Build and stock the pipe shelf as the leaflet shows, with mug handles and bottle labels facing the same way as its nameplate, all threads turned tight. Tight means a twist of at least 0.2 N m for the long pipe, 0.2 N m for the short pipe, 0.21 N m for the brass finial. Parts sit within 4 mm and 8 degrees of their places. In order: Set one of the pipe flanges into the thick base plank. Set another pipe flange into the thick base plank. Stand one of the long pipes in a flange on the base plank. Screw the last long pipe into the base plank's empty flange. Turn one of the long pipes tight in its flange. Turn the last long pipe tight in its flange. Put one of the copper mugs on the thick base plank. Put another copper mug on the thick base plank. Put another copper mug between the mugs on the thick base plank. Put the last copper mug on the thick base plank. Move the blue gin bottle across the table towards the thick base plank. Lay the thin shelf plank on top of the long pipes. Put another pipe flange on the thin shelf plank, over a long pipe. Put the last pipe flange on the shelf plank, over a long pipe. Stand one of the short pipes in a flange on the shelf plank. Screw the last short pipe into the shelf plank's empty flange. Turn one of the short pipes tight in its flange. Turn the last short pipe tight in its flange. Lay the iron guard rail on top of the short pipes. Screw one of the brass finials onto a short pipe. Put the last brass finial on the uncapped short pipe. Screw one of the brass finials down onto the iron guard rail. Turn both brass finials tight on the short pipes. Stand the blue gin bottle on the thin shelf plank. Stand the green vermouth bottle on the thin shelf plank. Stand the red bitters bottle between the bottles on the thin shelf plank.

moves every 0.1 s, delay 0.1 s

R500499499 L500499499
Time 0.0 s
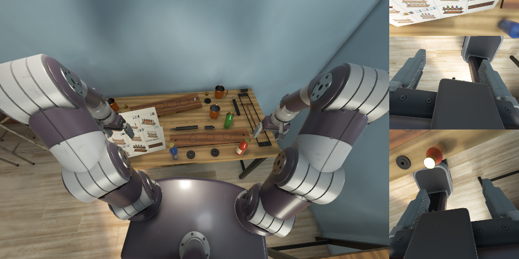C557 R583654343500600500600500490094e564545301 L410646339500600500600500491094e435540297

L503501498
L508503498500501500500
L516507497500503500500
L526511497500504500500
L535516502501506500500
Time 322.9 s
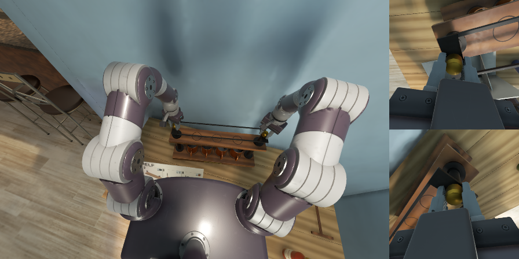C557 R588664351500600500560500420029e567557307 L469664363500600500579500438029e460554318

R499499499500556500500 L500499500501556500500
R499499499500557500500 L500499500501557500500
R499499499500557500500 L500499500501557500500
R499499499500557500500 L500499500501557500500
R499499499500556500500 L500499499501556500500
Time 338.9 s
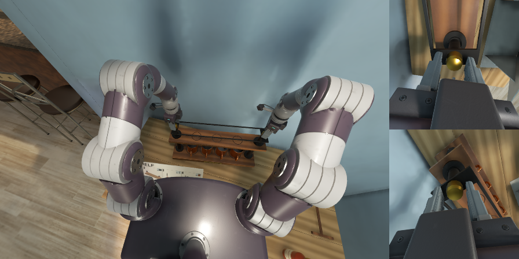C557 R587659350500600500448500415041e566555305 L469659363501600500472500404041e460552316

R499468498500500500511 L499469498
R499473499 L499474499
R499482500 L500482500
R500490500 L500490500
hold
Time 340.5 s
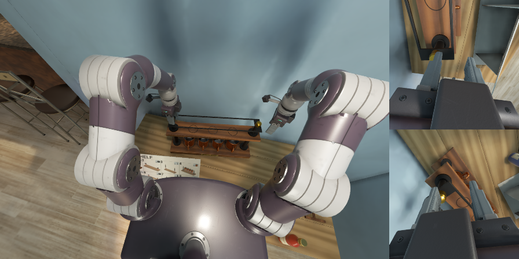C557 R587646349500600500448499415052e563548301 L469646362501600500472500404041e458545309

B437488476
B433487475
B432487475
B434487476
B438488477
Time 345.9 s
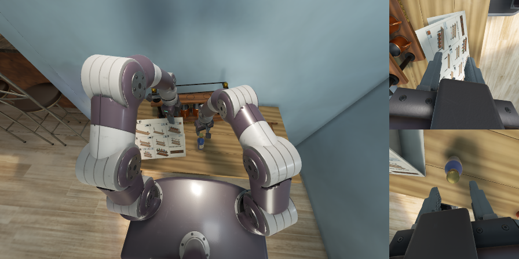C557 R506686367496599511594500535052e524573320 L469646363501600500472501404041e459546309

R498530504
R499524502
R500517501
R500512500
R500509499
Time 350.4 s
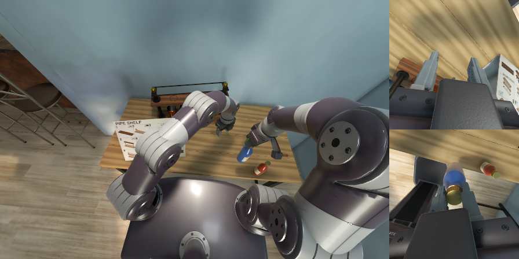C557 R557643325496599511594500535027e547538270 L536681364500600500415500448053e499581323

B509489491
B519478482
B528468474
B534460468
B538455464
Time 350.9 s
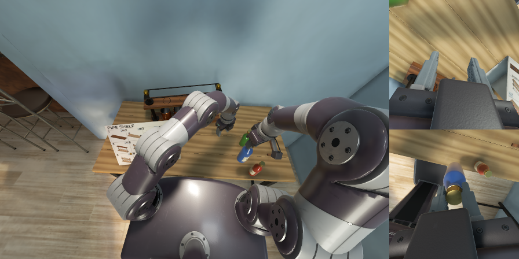C557 R558642326496599512594499535027e550538272 L537680365500600501415501448053e502581325

B538455464
B535458466
B529465471
B522473478
B513485488
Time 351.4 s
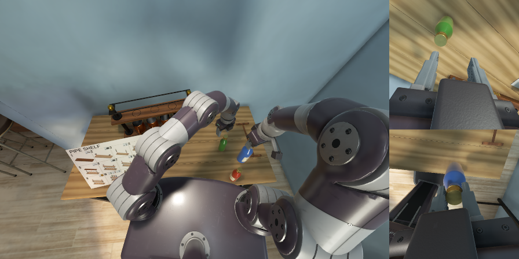C557 R557643324495599511594500535027e546538268 L536681363499600500415500448053e497581322

hold
hold
L496498499
hold
hold
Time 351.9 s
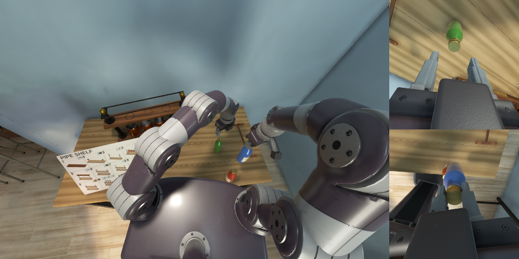C557 R557643325496599512594500535027e548538270 L536680364500600500415500448053e500581324

hold
hold
hold
hold
hold
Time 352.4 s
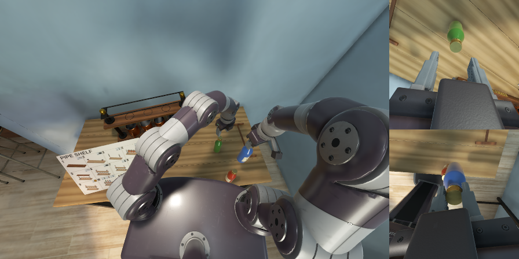C557 R557643325496599511594500535027e547538270 L536681364500600500415500448053e499581323

L499503499
L499509499
L498518499
L497524498
L497529497
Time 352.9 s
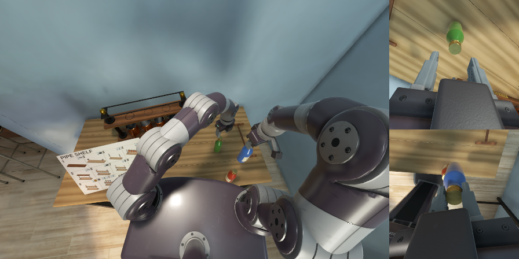C557 R557643325496599511594500535027e547538270 L536685364500600500415500448053e499584324

L498528499
L498524499
L499517499
L499512499
L499508499
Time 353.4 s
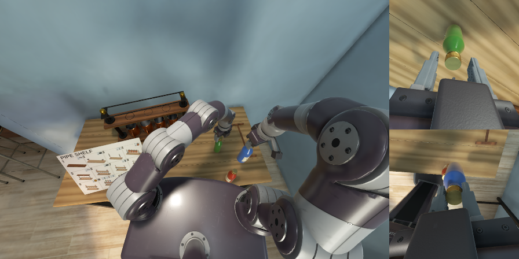C557 R557643325496599511594500535027e547538270 L535698364500600500415500448053e501594326

L499504499
hold
hold
L499499499500500500463
hold
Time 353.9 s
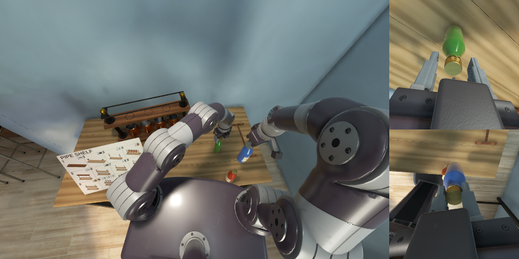C557 R557643325496599511594500535027e547538270 L536701364500600500415500448053e502596326

hold
hold
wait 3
L498493499
L498486499
L499475500
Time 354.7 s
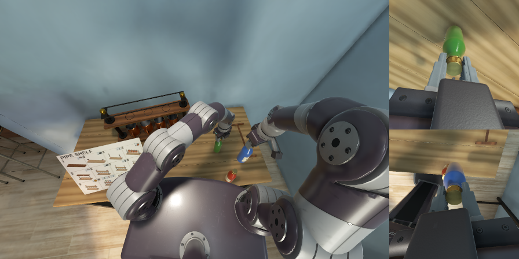C557 R557643325496599511594500535027e547538270 L535700364500600500415500448027e501595326

L496466499500498500500
L489465500500489499500
L480469500500477499500
L472474501500468500500
L468475502500463501500
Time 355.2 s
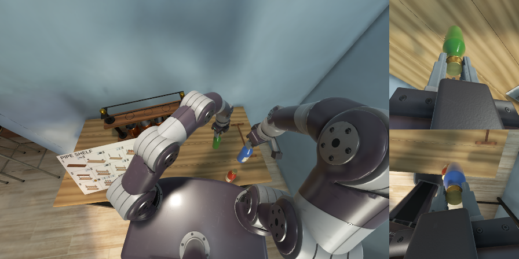C557 R557643325496599511594500535027e547538270 L530685364501600500428501430027e497582325

L466477501500461500500
L466476501500461500500
L465477500499461500500
L465476501500460500500
L465477501500460500500
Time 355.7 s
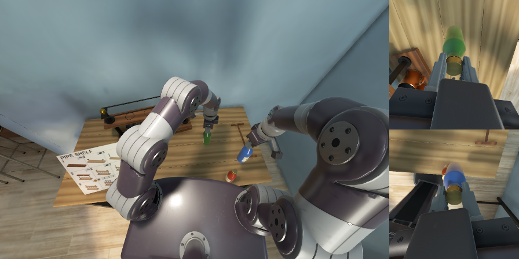C557 R557643325496599511594500535027e547538270 L513674365500600500490500400027e486569323

L465476502500460500500
L465476502499460500500
L465476502499460500500
L465477501500460500500
L466477501500461501500
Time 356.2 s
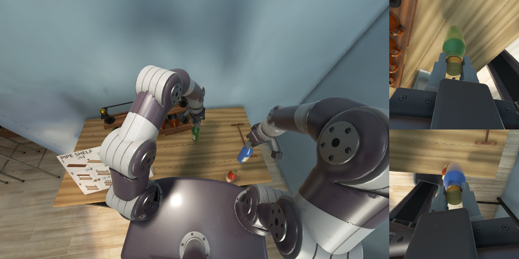C557 R558643325496599511594500535027e547538270 L495662366500600500559500419027e475559320

L466477501500461501500
L466477501500461500500
L465477501500460500500
L466476501500461500500
L466476501501461500500
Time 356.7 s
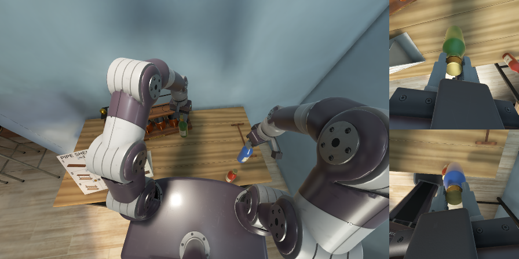C557 R558643325496599511594500535027e548538270 L477651367500600499597500478027e464551316

L467477502501462500500
L470479501500465500500
L475483501500471500500
L482487500500479501500
L489491500500487501500
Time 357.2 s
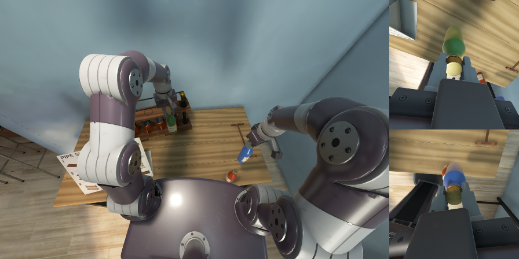C557 R558643325496599511594500535027e548538270 L463642368500600499593500537027e456546311

L495495500500494500500
hold
hold
hold
R500496498 L500496498
R500491498e500493500 L500491498e500492499
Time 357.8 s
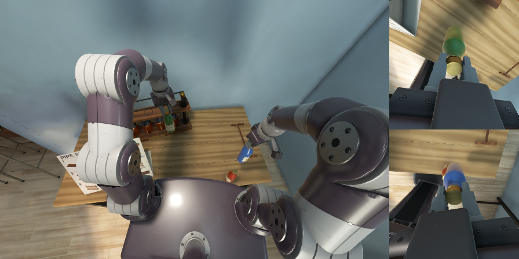C557 R558643325496599511594500535027e548538270 L461640369500600499589501545027e455546311

R500484499e500485501 L500483499e500484500
R500477499e500479500 L500476499e500478500
R500472498e499477497 L500472498e500476498
R500470499e499476496 L500471498e500476497
R499474499e500477498 L500474499e500477499
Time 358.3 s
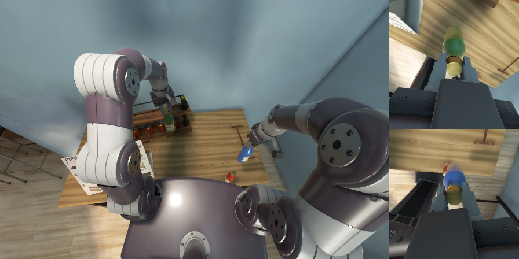C557 R558642325496599511594500535027e547539269 L461639368500600499589501545027e455547310

R499477498e500478500 L499476499e500478500
R500476499e500478500 L499476499e500477499
R500476499e500477500 L500476499e500477499
R500477498e500478500 L500477498e500478500
R500477498e500478500 L500476499e500478500
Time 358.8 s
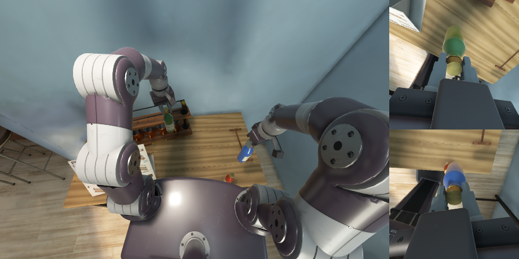C557 R558641325496599511594500535027e547539269 L461639368500600499589501545027e455546310

R500479498e501479502 L500479498e500479501
R500486499e501482505 L500486498e500483502
hold
hold
hold
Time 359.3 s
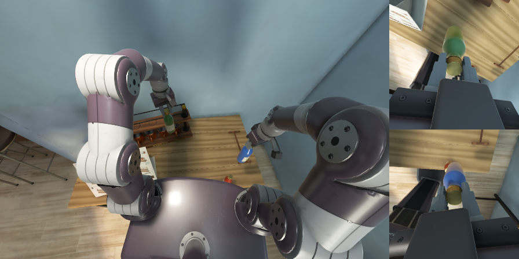C557 R558644325496599511594500535027e548538271 L461641369500600499589501545027e455546311

hold
R499497497
B501501501
B505507504
L499498500 B513516509
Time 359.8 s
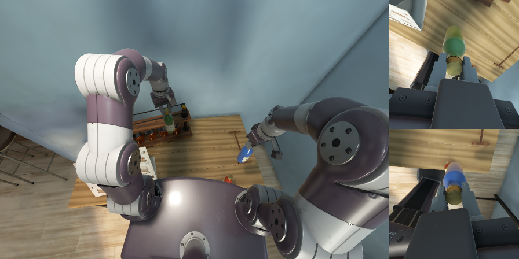C557 R557643325496599512594500535027e547538270 L461640369500600499589501545027e455546311

B521527515
B528537521
L493501505 B532544525
B536549527
B538552529
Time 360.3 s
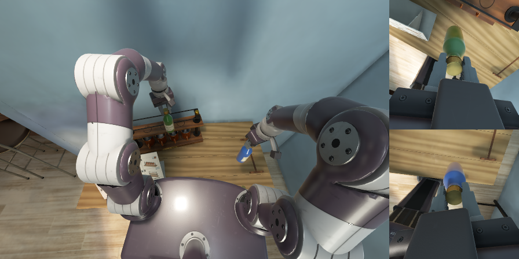C557 R557643325496599511594500535027e549538267 L460640369500600499589501545027e457546309

B539552530
B537550529
B534546526
B529539522
B523530517
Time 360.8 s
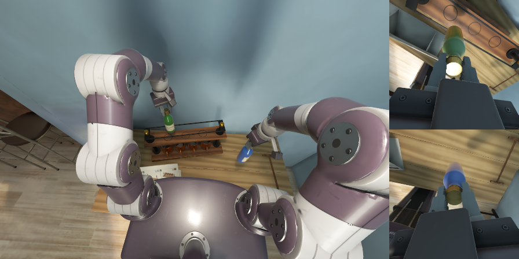C557 R558643324496599511594500535027e550538266 L461640368500600499589501545027e458546308

B515520512
B508510506
L506496495501500501500
hold
hold
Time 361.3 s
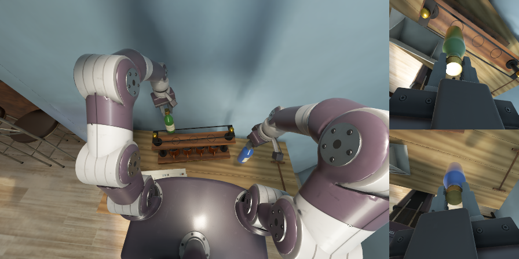C557 R558643324496599511594500535027e548538269 L462640368499600499589501545027e456545309

hold
hold
hold
hold
hold
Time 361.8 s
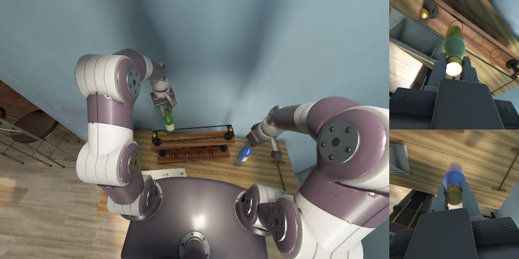C557 R558643325496599511594500535027e548538270 L461641369500600499589501545027e456546310

hold
hold
R496499504500502500500 L500500499
R491499511500505500500 L500503499
R485500520500510500500e500498521 L502507499e500502501
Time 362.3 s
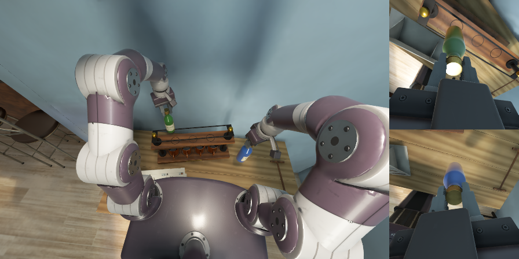C557 R556643327496599511594500533027e547538271 L461641369499600499589501545027e455546311

R479501529500515500500e498497531 L503509497e501503501
R473502537500518500500e498499520 L504510497e502503504
R468502543500521500500e490509538 L503511497500500499500e501503503
R466502545501523500500e493505525 L502508497e501503504
R466502546502523501500e485512540 L501503498e500501502
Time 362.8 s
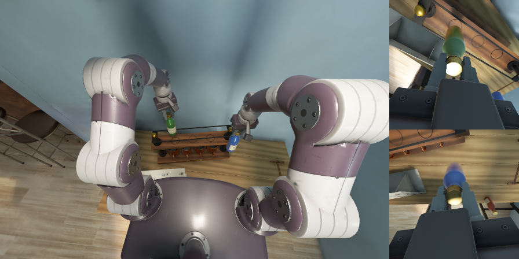C557 R544645345501599510600499502027e545540286 L462647368500600500589500545027e456549313

R466503546501523501500
R467502546501522500500
R470503541502520500500
R474501534503517500500
R483500523502512500500 L501498498
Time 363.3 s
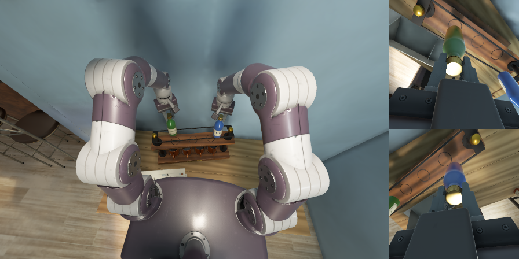C557 R527648367505599510593498464027e537549305 L463649367500600500589500545027e457549312

R489498514502508501500
R496498506
hold
R501498498
hold
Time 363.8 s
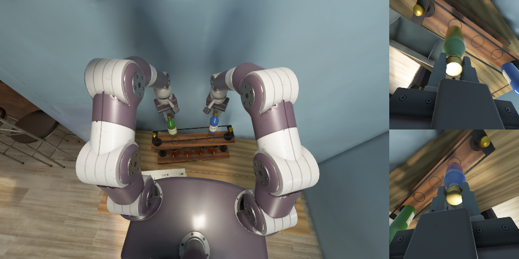C557 R523649373506599511589500455027e534553310 L463649367500600500589500545027e457549313

hold
hold
R501498499
hold
hold
R501497498
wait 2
R499503498 L501502498
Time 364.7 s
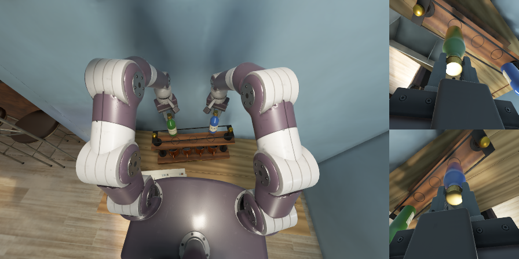C557 R523648373506599511589500455027e534553310 L463649367500600500589500545027e457549313

R499509498500501500500 L501508498
R499517498 L501518498
R499523499 L501525498
R499528499 L501528498
R500529498 L501528499
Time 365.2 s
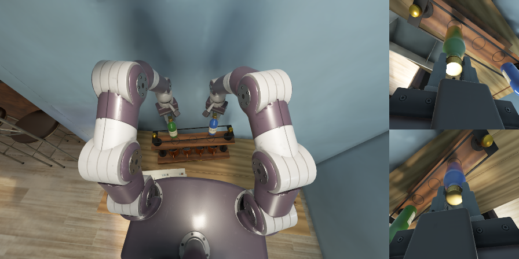C557 R523656373506599511589500454027e533556314 L463657367500600500589500545027e457552316

R501528497 L501528498
R501525498 L500525497
R500519497 L500519497
R500512497 L500512498
R500507498 L501508498
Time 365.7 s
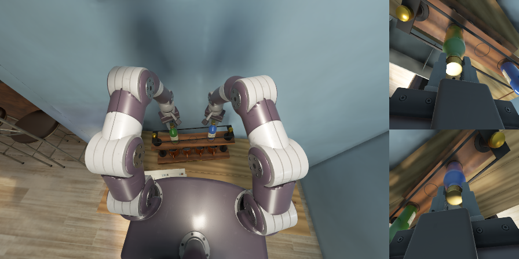C557 R523671373506599511589500454027e531564319 L463671367500600500589500545027e458560323

R501506498 L501506498
R501503498 L500502498
L500500498
hold
R500499499
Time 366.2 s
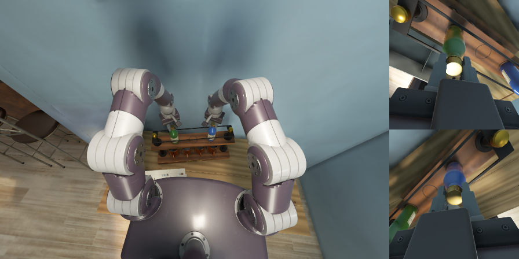C557 R523674373506599511589500454027e531566320 L463674367501600500589500545027e458562325

L500498499
hold
hold
hold
R500500498500500500513 L501499499501500500513
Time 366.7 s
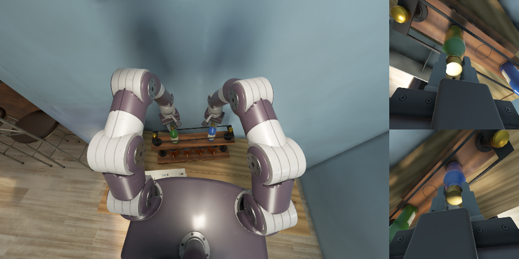C557 R523674373506599511589500454027e531566320 L463674367500600500589500545027e458562324

hold
L500499499500500500500
hold
hold
R501495499
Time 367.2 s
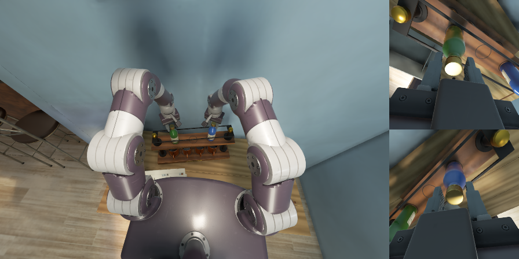C557 R522674373506599511589500454040e531566321 L463674368501600500589500545040e458562325

R501489499 L501497498
R501478499 L501492498
R502469497 L500487498
R512472486500503500500 L500483499
R526484473500507501500 L500480498
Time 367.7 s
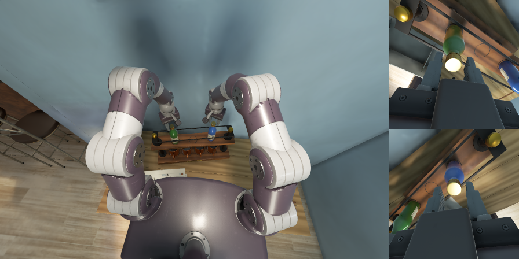C557 R523664373506599511589500454040e532561317 L463671367501600500589500545040e458560323

R536494464500510501500 L501480499
R540499461499511501500 L502483499
R541501460499511501500 L501488499
R541502460499511501503 L500492499
R540502459499512501500
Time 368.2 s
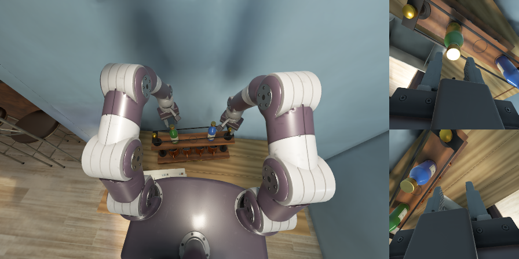C557 R542662355505599510579502439041e541552307 L463663368501600500589499545040e457556320

R540502459499512501500
R540502459499512500500
R540502459498511500500
R540501460498511501500
R541502459499511501500 L500499499
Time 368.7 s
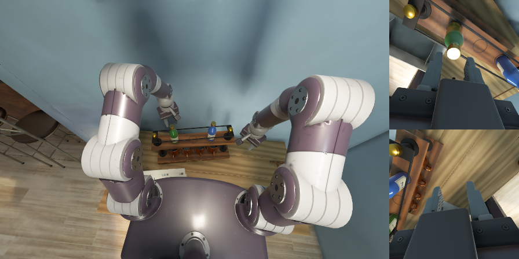C557 R563664335504600508565503424043e552547296 L463662368501600500589500545040e457555319

R540502460499511500500
R540502459499512500503
R540501459499512500500
R540501459499511500500
R540502459498511500500
